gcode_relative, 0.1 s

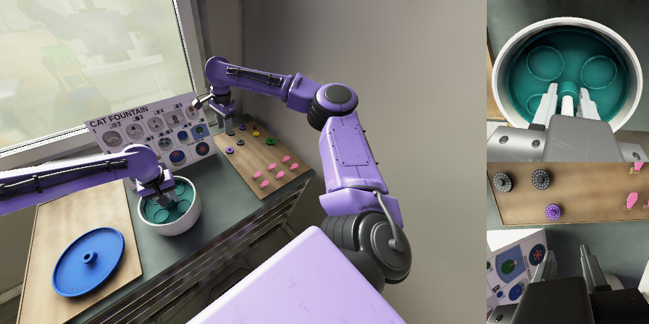R 600 -260 197, 0 0 -100, -99 -16 0, 38. L 475 37 96, 0 0 -100, -9 -100 0, 31. Base. Head -32 50. Camera 115 -41 611, 54 -34 -77, -54 -84 0

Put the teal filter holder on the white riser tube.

T1 G91 G1 X4.5 Y-4.3 Z-6.0
T2 G91 G1 X-0.8 Y0.6 Z-0.6 A0.0 B-0.2 C0.0 S41.3
